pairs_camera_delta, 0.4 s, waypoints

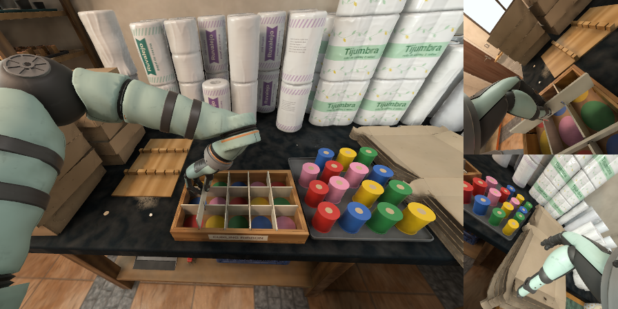R 495 136 174, 5 76 65, 24 -64 73, 81, tips 13 -10 103, 18 89 104, 3 90 105. L -76 89 461, 5 75 66, 99 -10 3, 0, tips 13 -31 105, 17 -42 105, 4 -45 106. Base. Head 14 29. Camera 450, -5 -76 -65

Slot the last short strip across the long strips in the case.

R: position x=+0 y=+0 z=+0 | L: position x=+0 y=+2 z=+2 thumb thumb_x=+1 thumb_y=-6 thumb_z=-2 index index_x=+0 index_y=+1 index_z=-1 middle middle_x=+0 middle_y=+1 middle_z=-1 | base forward=+0 left=+0 turn_left=+0.0
